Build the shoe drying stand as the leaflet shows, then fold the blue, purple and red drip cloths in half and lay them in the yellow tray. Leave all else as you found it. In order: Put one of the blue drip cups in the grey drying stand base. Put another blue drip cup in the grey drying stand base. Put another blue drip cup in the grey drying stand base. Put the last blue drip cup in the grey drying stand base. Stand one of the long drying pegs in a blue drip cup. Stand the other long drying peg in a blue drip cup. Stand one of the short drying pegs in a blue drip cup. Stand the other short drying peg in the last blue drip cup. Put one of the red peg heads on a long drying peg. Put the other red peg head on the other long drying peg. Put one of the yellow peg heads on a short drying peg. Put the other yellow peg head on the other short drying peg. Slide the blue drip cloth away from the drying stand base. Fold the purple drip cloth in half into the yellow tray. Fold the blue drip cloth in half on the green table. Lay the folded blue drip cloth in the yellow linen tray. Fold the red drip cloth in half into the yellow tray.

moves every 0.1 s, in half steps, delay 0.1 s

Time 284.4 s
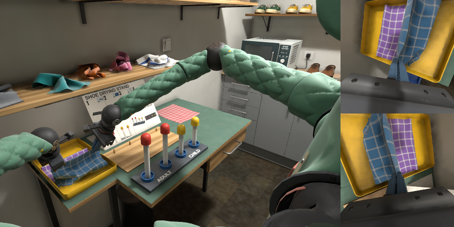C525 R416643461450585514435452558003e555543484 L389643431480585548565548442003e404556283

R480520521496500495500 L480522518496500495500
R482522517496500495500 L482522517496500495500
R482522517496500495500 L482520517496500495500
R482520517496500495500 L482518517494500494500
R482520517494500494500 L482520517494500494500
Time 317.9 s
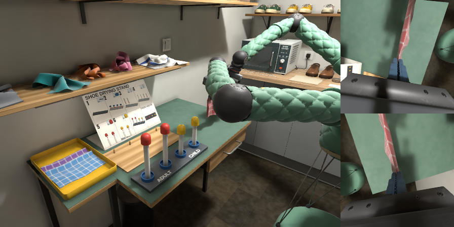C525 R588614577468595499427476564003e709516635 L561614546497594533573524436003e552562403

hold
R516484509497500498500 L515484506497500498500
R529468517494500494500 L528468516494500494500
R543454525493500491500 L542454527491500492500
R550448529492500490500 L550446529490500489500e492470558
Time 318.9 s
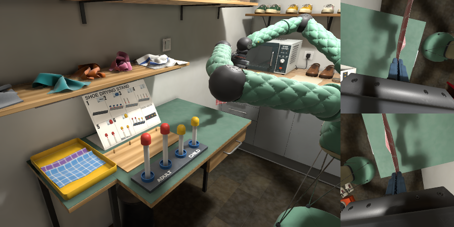C525 R604597587480597488425493566003e728517643 L577597556510597522575507434003e550551420

R533464519492500493500e520506509 L533464519492500493500
R520480509 L520480509
L508492502
R504496498501500498500
hold
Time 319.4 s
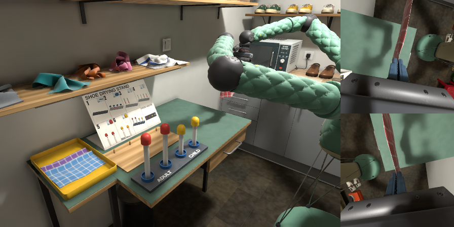C525 R610590591485597483425500566003e736517645 L583590560515597517575500434003e551547428

hold
hold
R503492502 L504490500
R502478501e489492503 L503476499e498486511
R503462499e489474503 L503462499e498470511
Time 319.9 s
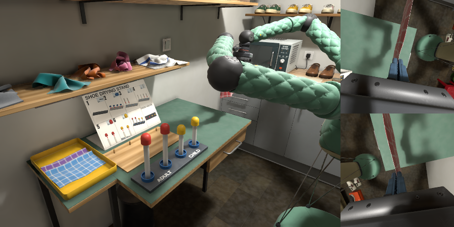C525 R610590591485597483425500566003e736516645 L583590560515597517575500434003e551547428

R504448498e489464503 L504448498e498460511
R505448499e489466503 L504448498e498460511
R504452500e489468503 L503452499e497462512
R503456502e487468502 L503454502e497464512
R503460502e487468502 L503458502e497464512
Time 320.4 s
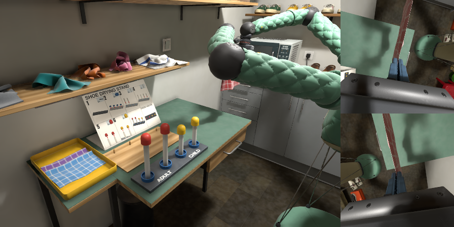C525 R610578591485597483425500566003e736506645 L583578560515597517575500434003e551536427

R502464501e487470502 L503462499e498466511
R503472499e486476504 L503472499e497472510
Re486492504
hold
hold
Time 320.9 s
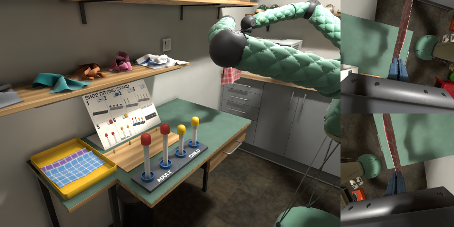C525 R610570591485597483425500566003e735496645 L583569560515597517575500434003e551527427

hold
hold
hold
B500501500
B500505500
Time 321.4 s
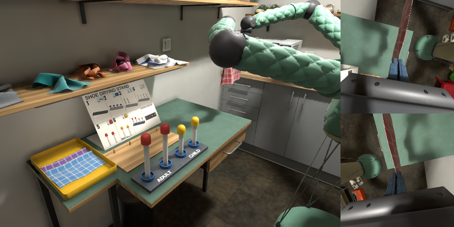C525 R610570591485597483425500566003e735497645 L583570560515597517575500434003e551527427

B500509500
B500512500
B500516500
B500521500
B499524500
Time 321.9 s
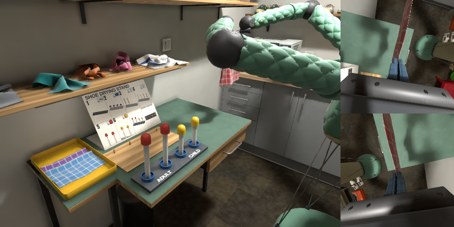C525 R607570587485597483425500566003e732497641 L580570556515597517575500434003e547527423

B499527500
B500531501
B500534501
B499538501
B499541500
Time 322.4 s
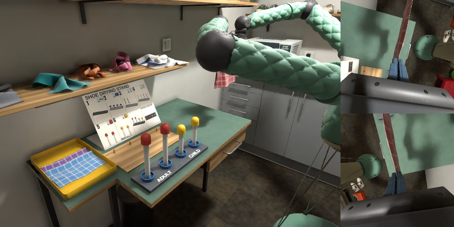C525 R598570576485597483425500566003e721497629 L570569546515597517575500434003e537527411

B500544500
B500547501
B499548501
B499551501
B499553501
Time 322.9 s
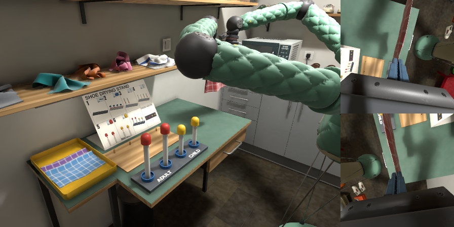C525 R580570556485597483425500566003e705497611 L553570526515597517575500434003e521527393

B499555501
B499558501
B499558501
B499560501
B499559500
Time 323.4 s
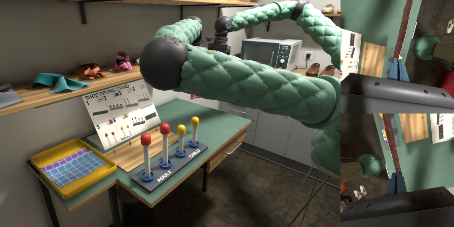C525 R559570533485597483425500566003e684497587 L532570502515597517575500434003e500527369

B499561500
B499562501
B499561501
B499563501
B500563501
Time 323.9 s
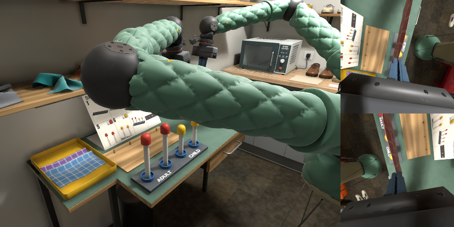C525 R537570507485597483425500566003e662497562 L510570476515597517576500434003e479527343

B500561501
B499560501
B499559501
B499557501
B499556501
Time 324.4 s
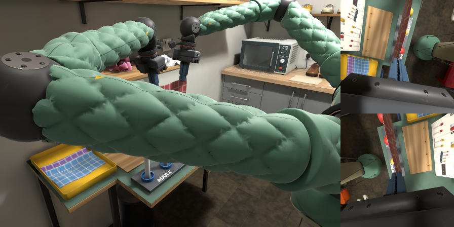C525 R514570481485598483424500565003e639497537 L487570450515597517576500435003e456527317

B499555500
B499554500
B499551501
B500549501
B500547500
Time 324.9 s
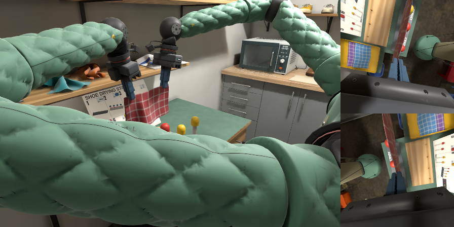C525 R494570458486598483424500565003e619497514 L467570427515597517576500435003e437527294

B499544500
B499541501
B499538501
B500534501
B500531500
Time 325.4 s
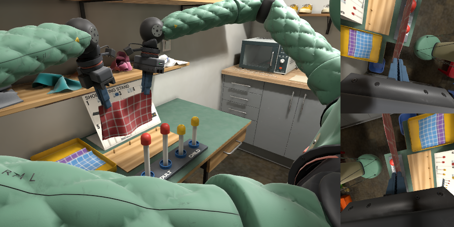C525 R479570440485597483424500565003e603497496 L452570409515597517576500435003e422527276

B499528500
B499525500
B500522500
B500517500
B500513500
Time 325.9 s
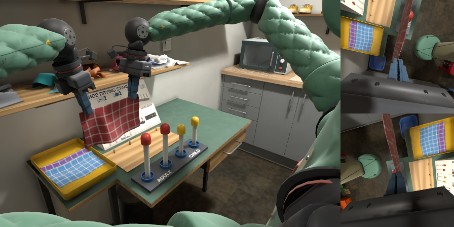C525 R470570429486597483424500565003e594497485 L443570398515597517576500435003e412527264

B500510500
B500506500
hold
hold
hold
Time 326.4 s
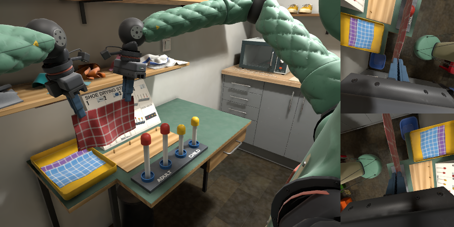C525 R466570425486597483424500565003e590497481 L439570394515597517576500435003e409527261

hold
R499500502500498500500 L502500501500498500500
R496504510502496501500 L501506506502496501500
R492512521502490504500 L502512513502490504500
R487518529503486507500 L503516518503486507500
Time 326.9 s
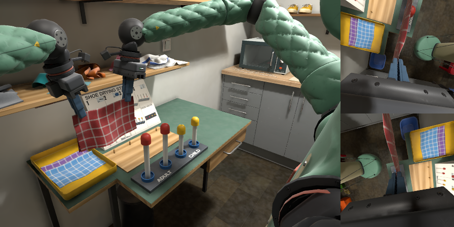C525 R465571426486598483423499564003e590497482 L439570395514597518577501436003e409527261

R483524539503482507500 L506522525505482508500
R477528545505480508500 L506528529505480508500
R475530548506478509500e478538512 L503530530505478508500
R474532547505478510500e478538512 L499534528506478509500
R473544537505482510500 L495542523505482510500
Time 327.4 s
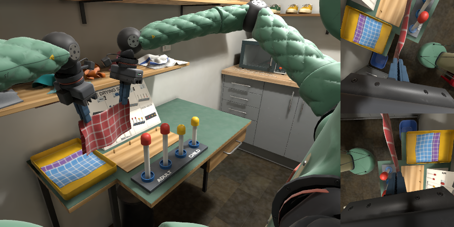C525 R459578437482597484413492549003e588505485 L439578402504597523587508451003e409527266

R473554528504486509500 L492552521504486509500
R473560525504488509500 L487558520504488509500e495518532
R472560527504488512500 L487560520505488510500e496516530
R473558525504488512500 L489558519504488512500
R475556525504488512500e471548508 L490558517504488512500
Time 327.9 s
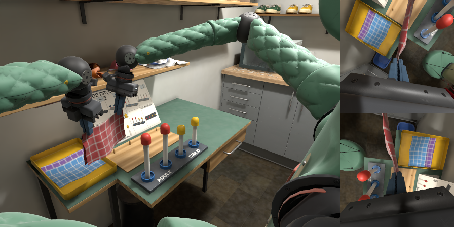C525 R452591445477596485409484537003e584516489 L436591407494596526591516463003e408530271

R474554524505490510500e472544507 L490556520505488510500
R473556521505492510500e471546506 L487556518505490510500
R473552514504498512500e470542503 L476550513504498512500
R472544507505506515500e472530499 L461544509505506515500
R472540499506514518500e470520496 L455540505506514518500
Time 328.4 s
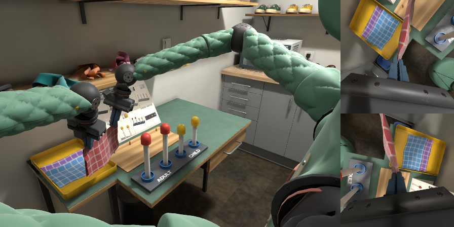C525 R443609452467594486408472527003e580526491 L431609413480593530592528472003e407535277

R473538495507518519500 L451538503507518519500
R473538495507518519500 L447536503507518519500
R474534496507518516500 L449534504507518516500
R481526493506522513500 L454528507506520513500
R490514489504524509500 L461514509505522508500
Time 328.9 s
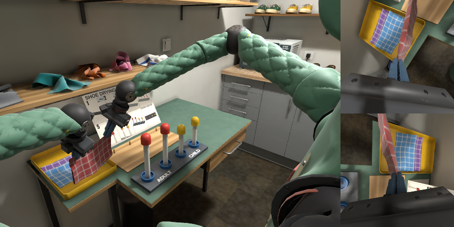C525 R434621452452588498419456539003e574527489 L417621414471587539581544461003e405542273

R494508487505524508500 L465510507504524505500e498514492
R496508491506522506500 L468508506504522505500e499510495
R496508491504520505500e465510488 L472506507503520507500
R497508493502518504500e469510490 L478506505502516504500
R498504496501512503500e475510492 L485502505502512504500
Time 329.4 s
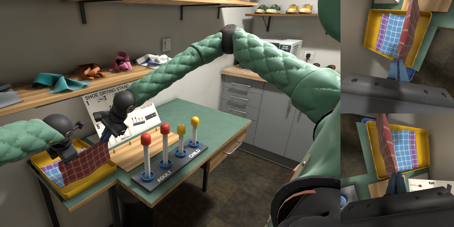C525 R431625449448584512432450553003e567526486 L406625417475584548568550447003e405544269

R502502497502506501500 L493500503
L499498502500502500500
hold
L503496499
hold
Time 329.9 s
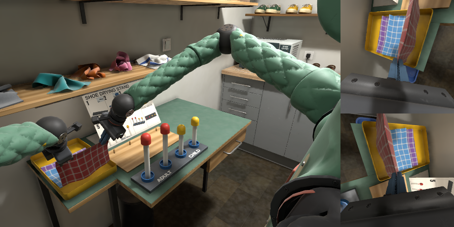C525 R431626448447583516435448556003e565526485 L404626417477584550565551444003e405545268

hold
hold
hold
R501496498 L501496498
hold
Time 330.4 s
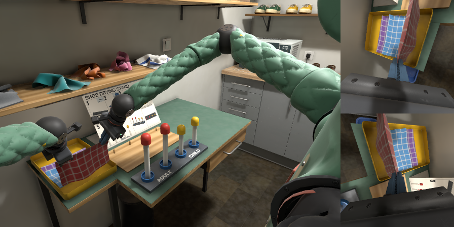C525 R431626448447583516435448556003e565526485 L404626417477584550565551444003e405545268

R503498499
hold
hold
hold
R503500499498500499500 L504502498
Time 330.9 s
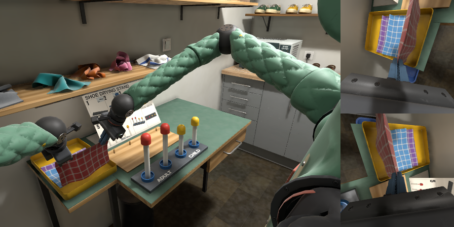C525 R431626448447583516435448556003e565526485 L404626417477584550565551444003e405545268

R504506498497500498500 L504506498498500499500
R507514497496500495500 L507514497496500495500
R507522497494500494500 L507522497493500493500
R507530497494502491500 L507530497491500492500
R505534499492502490500 L505532499492500490500
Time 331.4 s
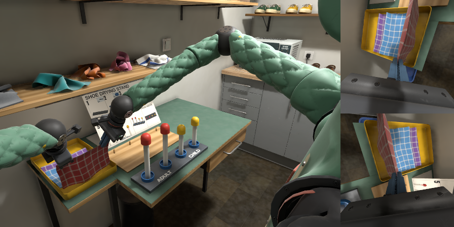C525 R431629447450586513434452558003e564528485 L404630416480586547567547442003e405547269

R496528507494500494500 L495528504
R484522514e475524494 L484522514497500498500
R481518519498500499500 L481518519498500499500
R481520519 L481518519
R481520519498500499500 L481518519498500499500e499514539
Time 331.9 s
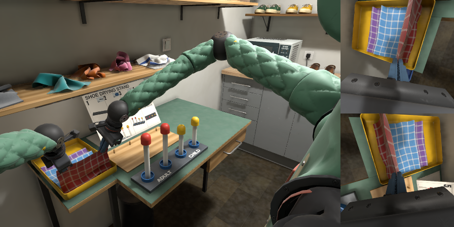C525 R428638450455589510432458560003e560532484 L401638419484589543569541440003e404550274

R481518519499500497500 L481518519
R481518519498500496500 L480518518498500499500
R481518519 L480518518498500496500
R481518519498500499500 L481520519498500496500
R482520517497500498500 L481520519497500498500
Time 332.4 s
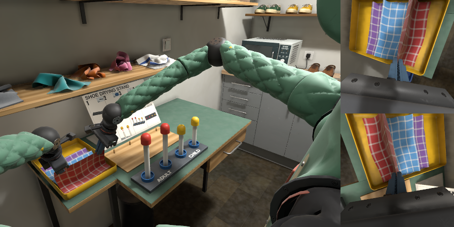C525 R422644455457590508430461561003e556539483 L395644424487590542570539439003e404553281

R482520517497500498500 L481518519497500498500
R483520520498500496500 L481518519497500498500
R483520520498500496500e468538487 L482518517497500498500
R481520519498500496500 L482518517498500496500
R481518516498502496500 L481520516498500496500
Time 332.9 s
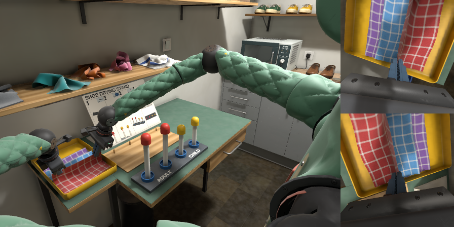C525 R416650461460592505429466561003e551545482 L389650430489592539571534438003e404557288

R483520516495502497500 L481522516496500495500
R485514517497500498500 L485516517
R488514516497500498500 L489512514498500499500
R492508509 L492506509498500499500
R495502504 L495502504
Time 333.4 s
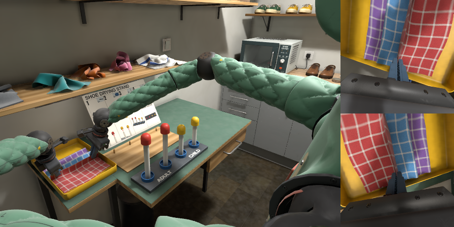C525 R411656465463593502428470563003e547552480 L384656434493593536572530437003e405562295

L499498502
R503498499
R504498500501500498500
hold
R502496501500500500500
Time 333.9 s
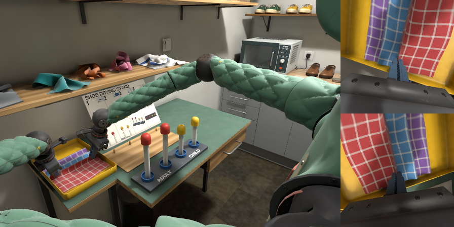C525 R410657466464593502428471563003e546553480 L383657435493593536572530437003e405562296

R502496501499500502515 L503496499498500499515
R500496504 L498494503
R496494507500500500500 L496494507
hold
L500496500
